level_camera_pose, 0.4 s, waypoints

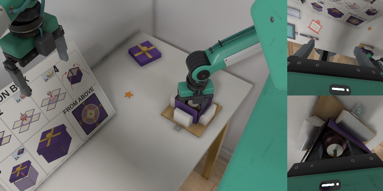R 155 863 650, 0 100 -1, 99 0 13, 65. L -224 475 460, 0 100 0, 51 0 86, 110. Base. Camera 885, -2 77 63, 100 2 0
R539716413500600499599500513065 L444619365500600500551500586110 B500500500

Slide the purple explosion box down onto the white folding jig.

R539704413500600499599500513065
